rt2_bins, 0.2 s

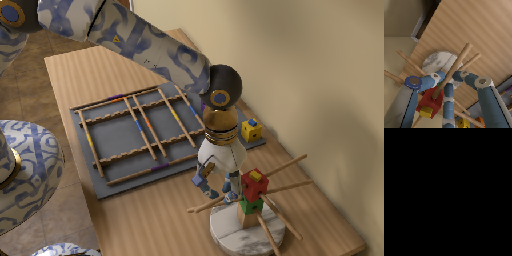R 518 -301 181, 2 -14 -99, -13 98 -14, 16, tips 0 -15 148, 14 9 147, -14 9 147. Base. Camera 272 -706 807, 29 67 -68, 92 -40 0

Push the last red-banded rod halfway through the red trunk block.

0 128 128 128 128 128 128 219 128 126 128 129 128 128 126 129 128 128 128 128
